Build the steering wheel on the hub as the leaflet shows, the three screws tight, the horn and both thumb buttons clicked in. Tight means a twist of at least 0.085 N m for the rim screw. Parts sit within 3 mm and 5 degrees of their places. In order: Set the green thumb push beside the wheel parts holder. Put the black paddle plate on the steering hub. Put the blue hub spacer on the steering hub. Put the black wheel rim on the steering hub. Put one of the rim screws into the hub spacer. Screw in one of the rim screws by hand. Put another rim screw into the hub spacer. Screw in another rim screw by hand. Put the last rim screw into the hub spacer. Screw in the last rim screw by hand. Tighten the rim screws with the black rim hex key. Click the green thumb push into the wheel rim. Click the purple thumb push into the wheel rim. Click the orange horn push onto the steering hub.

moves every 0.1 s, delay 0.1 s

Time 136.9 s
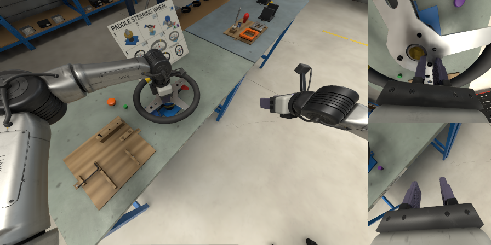C563 R581600323487576563598500521044e646566237 L477618340500600500551500414019e411558293 E500563

L500500500500439500500e501493499
L500500500500440500500
L500499500500440500500
L500500500500439500500
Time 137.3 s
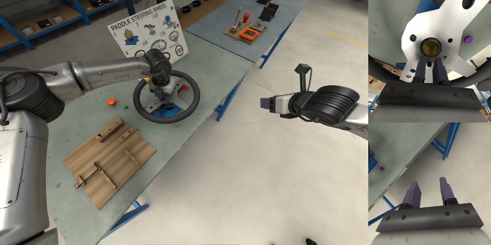C563 R581600323487576563598500521044e646566237 L477618340500600500599500484019e412556293 E500563

L500500500500439500500e502491499
L500500500500439500500
L500500500500440500500
L500500500500440500500
